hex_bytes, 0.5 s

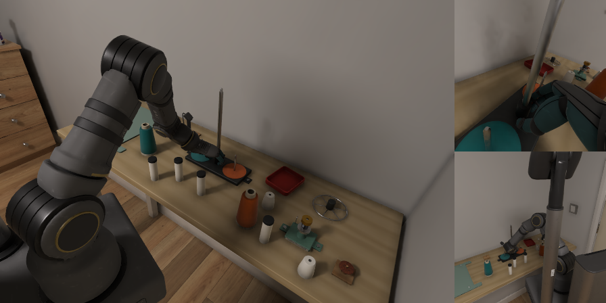R -10 536 698, 21 87 45, 91 0 -42, 26, tips 13 23 104, 18 63 106, 3 59 106. Camera 569, 4 58 81, 100 -6 0

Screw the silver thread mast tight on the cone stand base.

8B7883865A3C7F6431BF88008008007FD7F180C7FB7FE801
